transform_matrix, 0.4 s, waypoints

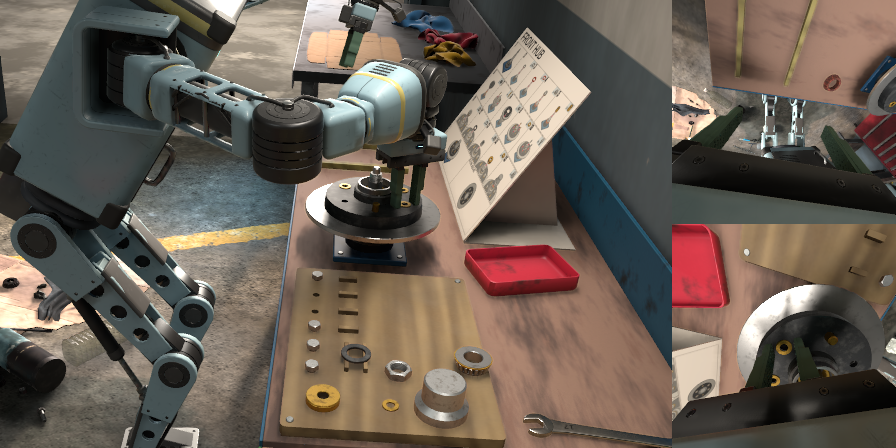R 519 -244 97, 0 0 -100, -89 -47 0, 28. L 419 226 209, -24 -27 -93, 5 -96 27, 110. Base. Camera 346 -1474 654, 4 89 -45, 100 -1 7
right matrix: 0.465 -0.885 0.003 0.519 -0.885 -0.465 -0.002 -0.244 0.003 -0.002 -1.000 0.097; gripper: 0.028
left matrix: 0.970 0.053 -0.238 0.419 -0.015 -0.961 -0.275 0.226 -0.244 0.270 -0.932 0.209; gripper: 0.110
base: 0.000 0.000 0.000

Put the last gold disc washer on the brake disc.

right matrix: 0.544 -0.839 0.004 0.515 -0.839 -0.544 -0.001 -0.292 0.003 -0.003 -1.000 0.120; gripper: 0.035
